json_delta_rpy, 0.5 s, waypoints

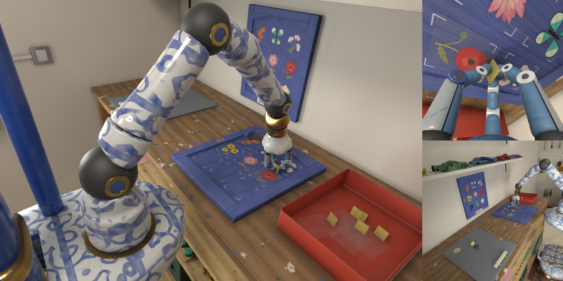R 587 2 36, 21 1 -98, 98 2 21, 1, tips 0 -9 147, 7 5 146, -6 5 147. Base. Camera -28 -465 593, 50 68 -53, 82 -57 3

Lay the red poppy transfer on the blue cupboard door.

{"arm": {"position": {"x": -0.1, "y": 0.0, "z": -0.6}, "rotation": {"roll": 0.0, "pitch": -0.1, "yaw": 0.0}, "grip": 0.09, "thumb": {"thumb_x": 0.0, "thumb_y": -5.8, "thumb_z": -0.1}, "index": {"index_x": 6.4, "index_y": 2.4, "index_z": 0.3}, "middle": {"middle_x": -7.1, "middle_y": 2.6, "middle_z": -0.2}}, "base": {"forward": 0.0, "left": 0.1, "turn_left": 0.0}}
